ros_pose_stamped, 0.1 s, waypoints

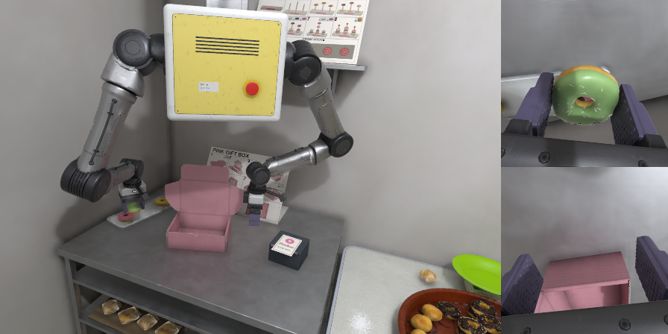R 134 -145 139, 0 0 -100, -97 23 0, 94. L 296 326 112, 10 5 -99, -42 91 0, 58. Base. Camera -911 87 722, 92 -18 -34, -17 -98 5
right_pose: {position: {x: 0.1338, y: -0.1452, z: 0.1392}, orientation: {x: -0.620, y: 0.785, z: 0.002, w: 0.001}}
right_gripper: {position: 0.0940}
left_pose: {position: {x: 0.2959, y: 0.3263, z: 0.1116}, orientation: {x: -0.213, y: 0.975, z: 0.014, w: 0.053}}
left_gripper: {position: 0.0583}
base: {forward: 0.0000, left: 0.0000, turn_left: 0.000}

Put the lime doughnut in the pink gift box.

right_pose: {position: {x: 0.1347, y: -0.1447, z: 0.1390}, orientation: {x: -0.614, y: 0.789, z: 0.001, w: 0.001}}
left_pose: {position: {x: 0.2577, y: 0.2187, z: 0.1089}, orientation: {x: -0.067, y: 0.996, z: 0.006, w: 0.052}}
left_gripper: {position: 0.0571}
base: {forward: -0.0004, left: -0.0003, turn_left: 0.000}
